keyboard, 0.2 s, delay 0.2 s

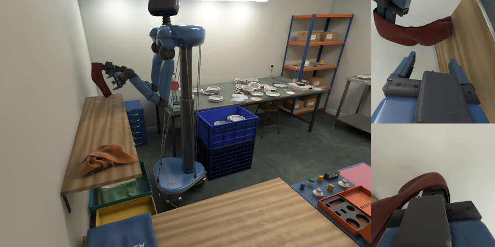R -724 286 1678, -78 -27 -56, -8 -85 52, 8. L -576 393 1553, -78 41 48, 35 91 -21, 87. Base. Camera 1676, -1 44 90, 100 2 0

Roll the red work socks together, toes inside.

R> f3 s1 k5 q3 l3 x7
